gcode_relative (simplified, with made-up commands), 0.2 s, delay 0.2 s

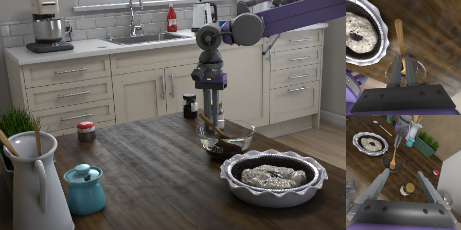R 436 -96 307, 37 77 -52, 92 -22 32, 80. L 504 240 146, 0 -1 -100, 99 -13 0, 9. Camera 245 1386 527, 30 -91 -29, -95 -30 -5

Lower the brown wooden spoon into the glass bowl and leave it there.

T1 G91 G1 X0.0 Y0.1 Z0.0
T2 G91 G1 X-0.1 Y-0.6 Z-6.3 A0.0 B0.0 C0.0 S0.0
